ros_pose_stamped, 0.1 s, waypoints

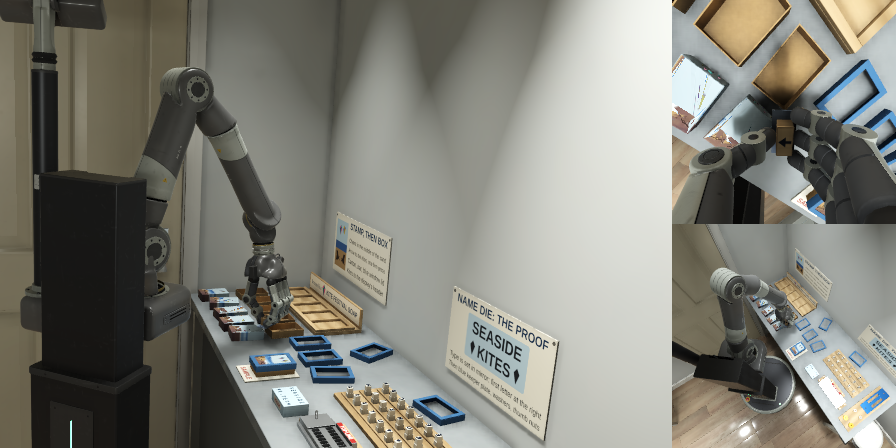R 368 -204 73, -1 -12 -99, -12 -99 12, 18, tips 0 -21 176, 30 16 178, 0 20 179, -30 16 178. Base. Camera -1189 -888 658, 94 30 -18, 32 -94 7
pose: {position: {x: 0.3676, y: -0.2036, z: 0.0727}, orientation: {x: 0.996, y: -0.058, z: -0.001, w: 0.061}}
gripper: {position: 0.0179}
thumb: {thumb_x: 0.0000, thumb_y: -0.0214, thumb_z: 0.1764}
index: {index_x: 0.0303, index_y: 0.0161, index_z: 0.1778}
middle: {middle_x: 0.0000, middle_y: 0.0198, middle_z: 0.1790}
ring: {ring_x: -0.0303, ring_y: 0.0162, ring_z: 0.1779}
base: {forward: 0.0000, left: 0.0000, turn_left: 0.000}

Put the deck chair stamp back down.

pose: {position: {x: 0.3566, y: -0.2179, z: 0.0677}, orientation: {x: 0.943, y: -0.328, z: -0.017, w: 0.057}}
gripper: {position: 0.0137}
thumb: {thumb_x: 0.0000, thumb_y: -0.0203, thumb_z: 0.1762}
index: {index_x: 0.0303, index_y: 0.0164, index_z: 0.1779}
middle: {middle_x: 0.0000, middle_y: 0.0166, middle_z: 0.1779}
ring: {ring_x: -0.0303, ring_y: 0.0156, ring_z: 0.1777}
base: {forward: 0.0001, left: 0.0000, turn_left: 0.000}
